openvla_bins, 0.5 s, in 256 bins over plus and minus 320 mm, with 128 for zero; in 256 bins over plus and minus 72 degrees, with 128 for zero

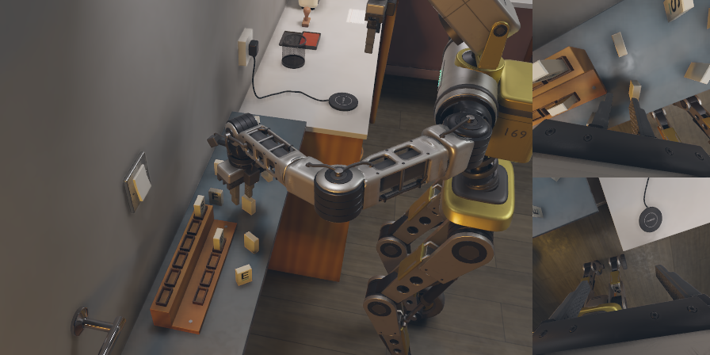R 291 -381 1437, 0 73 68, 31 -65 69, 110. L -59 44 1277, -4 70 71, 77 -43 47, 29. Camera 983, 1 -73 -68

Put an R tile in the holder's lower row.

128 128 128 128 128 128 255 132 124 136 125 123 120 67
